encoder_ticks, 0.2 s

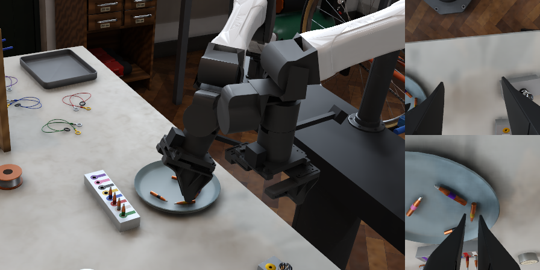R joints 42 60 44 58 108 55, 484 54 26, 42 -4 -91, 25 96 8, 17. L joints 14 27 81 75 88 18, 382 197 113, -6 -2 -100, -7 100 -1, 75. Camera 973 768 686, -49 -70 -52, -85 52 11
2523,2735,2546,2712,3276,2670,17,2212,2358,2970,2898,3050,2256,75

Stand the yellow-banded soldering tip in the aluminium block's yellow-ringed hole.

2523,2736,2561,2699,3277,2670,10,2212,2358,2970,2898,3050,2256,75
